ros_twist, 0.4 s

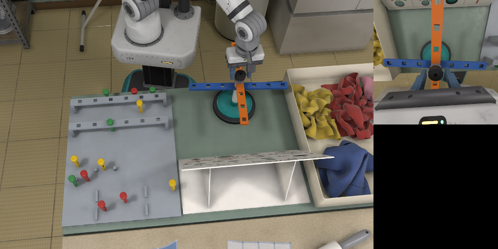R 359 398 195, 0 0 -100, 27 -96 0, 46. Camera 1157 313 1208, -50 -6 -87, -13 99 1

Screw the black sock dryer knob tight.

twist: {linear: {x: 0.000, y: -0.001, z: 0.000}, angular: {x: 0.00, y: 0.00, z: 1.99}}
gripper: {position: 0.046}
